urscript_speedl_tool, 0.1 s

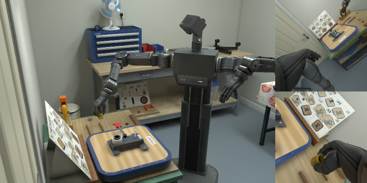R -250 735 1482, -1 100 0, -79 0 -62, 25, tips 13 19 104, 20 56 105, 5 57 105, -9 36 47, -18 35 42. L 460 521 1215, 0 100 0, 93 -1 38, 81, tips 13 10 103, 18 -89 104, 3 -90 105, -11 -90 102, -24 -88 86. Base. Camera 890, 0 36 93, 100 1 0

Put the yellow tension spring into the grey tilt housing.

speedl(in_tool([0.222, -0.024, -0.064, 0.01, 0.02, -0.34]), a=5) # right
rq_move(222) # right
set_thumb([0.000, 0.000, 0.000]) # right
set_index([0.000, 0.000, 0.000]) # right
set_middle([0.000, 0.000, 0.000]) # right
set_ring([0.000, 0.000, 0.000]) # right
set_little([0.000, 0.000, 0.000]) # right
speedl(in_tool([0.000, 0.000, 0.000, 0.00, 0.00, 0.00]), a=5) # left
rq_move(0) # left
set_thumb([0.000, 0.000, 0.000]) # left
set_index([0.000, 0.000, 0.000]) # left
set_middle([0.000, 0.000, 0.000]) # left
set_ring([0.000, 0.000, 0.000]) # left
set_little([0.000, 0.000, 0.000]) # left
set_base([0.000, 0.000, 0.00])
